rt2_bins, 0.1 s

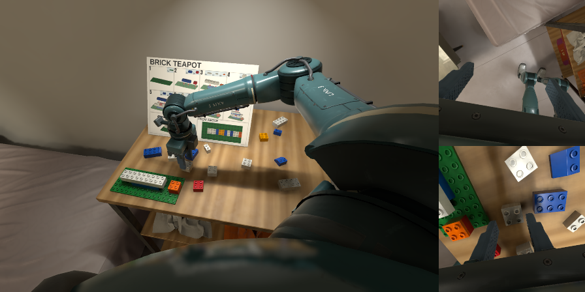R 482 -221 49, 0 1 -100, 55 -83 -1, 43. L 452 363 297, 0 0 -100, 0 -100 0, 110. Base. Head -39 46. Camera 92 -51 545, 54 -44 -72, -63 -78 0

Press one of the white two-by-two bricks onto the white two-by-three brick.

0 129 128 126 128 128 128 156 128 128 128 128 128 128 0 128 128 128 128 128
